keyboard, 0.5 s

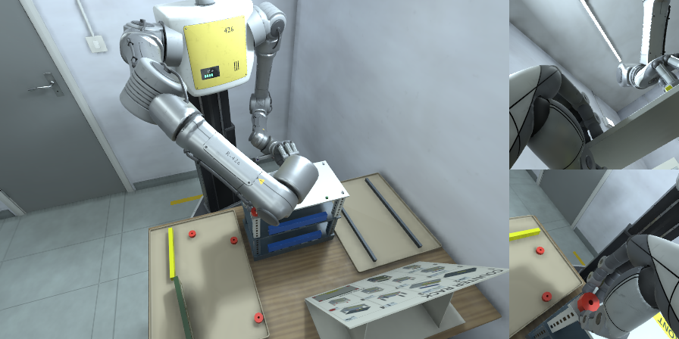R -10 597 438, 0 100 0, -65 0 76, 18, tips 16 33 134, 26 67 136, 7 66 135, -11 47 61. L 102 601 596, 28 10 -96, -3 100 9, 25, tips 11 -2 133, 22 -42 120, 5 -43 116, -11 -41 116. Base. Camera 871, -2 71 71, 100 2 0

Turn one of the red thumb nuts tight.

R> a1 s1 e55 x15 thumb -1 -5 2 index 0 2 0 middle -1 1 0 L> a1 x1 ring 2 0 0
